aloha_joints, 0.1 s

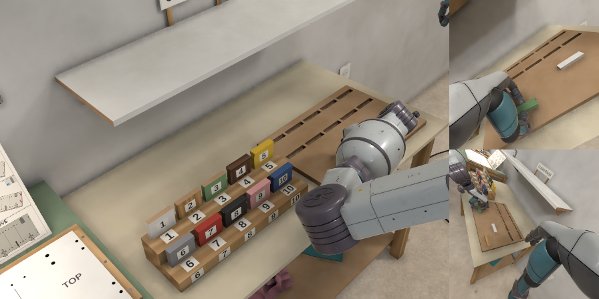R joints 11 62 39 118 88 -87 -19, 508 -531 1081, 0 0 -100, 83 55 0, 119, tips 21 -14 152, 30 130 154, 6 130 155. L joints 82 33 -90 119 21 -82 83, 589 -28 796, 0 0 -100, -99 12 0, 5, tips 24 -39 133, 27 -75 135, 9 -54 84. Torso joints 472. Base. Camera 98 1066 1824, 53 -55 -64, -75 -66 -7
[1.425, 0.583, -1.568, 2.078, 0.369, -1.427, 1.443, 0.04, 0.024, -0.039, 0.133, 0.027, -0.075, 0.135, 0.009, -0.054, 0.084, 0.186, 1.090, 0.685, 2.051, 1.537, -1.527, -0.339, 1.00, 0.021, -0.014, 0.152, 0.030, 0.130, 0.154, 0.006, 0.130, 0.155, 0.472, 0.000, 0.000, 0.000]

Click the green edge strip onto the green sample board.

[1.437, 0.583, -1.575, 2.082, 0.379, -1.429, 1.448, 0.00, 0.025, -0.043, 0.131, 0.028, -0.070, 0.133, 0.009, -0.054, 0.081, 0.184, 1.088, 0.683, 2.051, 1.536, -1.526, -0.340, 1.00, 0.021, -0.014, 0.152, 0.030, 0.130, 0.154, 0.006, 0.130, 0.155, 0.473, 0.000, 0.000, 0.000]
